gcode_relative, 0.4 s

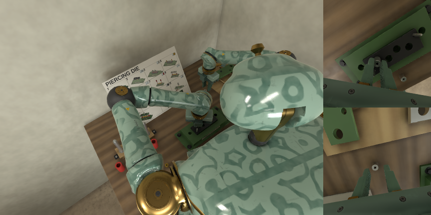R 579 -181 45, 0 0 -100, -97 -26 0, 30. L 363 -15 63, 12 -7 -99, -50 -87 -1, 14. Base. Camera -12 215 779, 60 -12 -79, -33 -94 -12

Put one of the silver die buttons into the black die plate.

T2 G91 G1 X-3.6 Y2.0 Z-2.0 A0.0 B0.2 C-0.1 S0.0
